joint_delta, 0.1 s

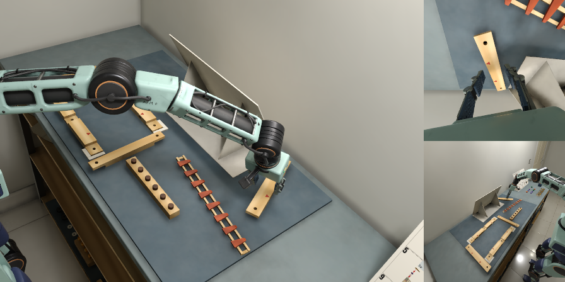R joints 31 76 -11 39 37 57 -75, 698 -349 78, 37 17 -92, -41 91 0, 56. Torso joints 455. Base. Camera 11 -841 974, 50 54 -68, 79 -61 10

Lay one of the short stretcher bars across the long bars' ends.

R503525503481500494499500 B500500500
